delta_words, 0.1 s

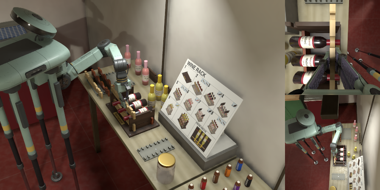R -89 1091 1356, 10 98 -18, -87 0 -49, 12. Base. Camera 1238, 1 60 80, 100 -1 0

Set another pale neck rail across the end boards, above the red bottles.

R down 10 tipaway 0 close 12
